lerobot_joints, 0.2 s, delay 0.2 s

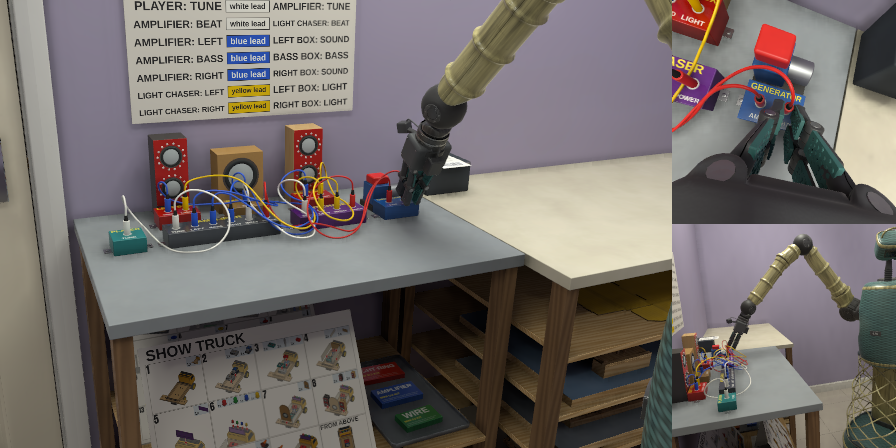R joints 147 15 -19 102 -22 -15 28, 786 -559 56, 40 -26 -88, -53 -85 1, 12. Torso joints 525. Base. Camera 131 739 503, 51 -79 -34, -83 -55 3
{"j1.pos": 146.8, "j2.pos": 14.6, "j3.pos": -19.1, "j4.pos": 102.1, "j5.pos": -22.2, "j6.pos": -14.9, "j7.pos": 27.7, "grip.pos": 11, "t1.pos": 525.1, "forward.pos": 0.0, "left.pos": 0.0, "turn_left.pos": 0.0}

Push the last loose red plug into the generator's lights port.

{"j1.pos": 147.6, "j2.pos": 14.3, "j3.pos": -19.3, "j4.pos": 102.6, "j5.pos": -22.2, "j6.pos": -15.1, "j7.pos": 27.6, "grip.pos": 21, "t1.pos": 525.3, "forward.pos": -0.1, "left.pos": 0.0, "turn_left.pos": 0.0}
